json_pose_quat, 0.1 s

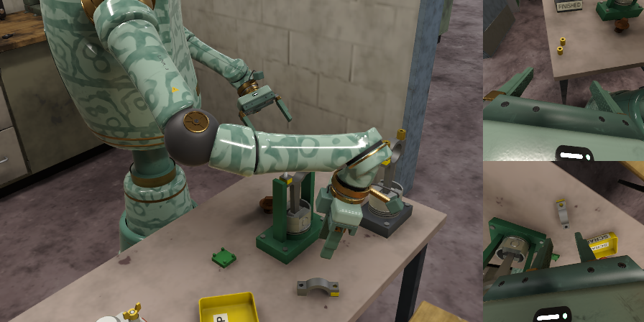R 403 -441 930, -25 4 -97, -9 -100 -2, 44. L 346 169 875, 47 -67 -57, -87 -44 -20, 110. Base. Camera 249 -1158 1555, 0 86 -52, 100 -2 -4
{"right": {"position": [0.403, -0.441, 0.930], "rotation": [0.016, -0.991, 0.042, 0.129], "gripper": 0.044}, "left": {"position": [0.346, 0.169, 0.875], "rotation": [0.163, 0.731, -0.501, 0.434], "gripper": 0.110}, "base": [0.000, 0.000, 0.000]}

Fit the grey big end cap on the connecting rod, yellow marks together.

{"right": {"position": [0.399, -0.447, 0.885], "rotation": [0.006, -0.985, 0.044, 0.167]}, "left": {"rotation": [0.163, 0.730, -0.501, 0.434]}}
